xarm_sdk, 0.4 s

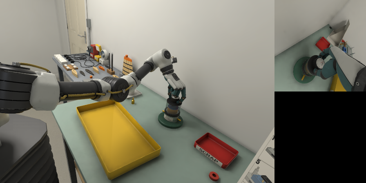R 512 -598 145, 0 0 -100, -49 -87 0, 37, tips 18 21 124, 23 74 125, 6 72 125, -10 40 60, -21 40 54. Base. Camera -242 -536 552, 87 16 -47, 22 -97 8
arm.set_servo_cartesian([512.2, -597.7, 145.1, 180.0, 0.3, -29.2])
arm.set_gripper_position(327)
arm.move_thumb(18.1, 21.1, 124.2)
arm.move_index(23.3, 73.8, 125.2)
arm.move_middle(5.8, 72.3, 124.9)
arm.move_ring(-9.6, 40.3, 59.7)
arm.move_little(-21.1, 39.8, 53.7)
base.move(0.0, 0.0, 0.0)

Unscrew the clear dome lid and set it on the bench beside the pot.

arm.set_servo_cartesian([513.0, -599.1, 145.2, 180.2, -0.1, 7.2])
arm.set_gripper_position(195)
arm.move_thumb(16.1, 50.0, 116.2)
arm.move_index(22.0, 58.0, 121.4)
arm.move_middle(6.0, 59.6, 121.0)
arm.move_ring(-10.1, 41.7, 56.5)
arm.move_little(-21.1, 40.8, 51.8)
base.move(0.0, 0.1, 0.0)
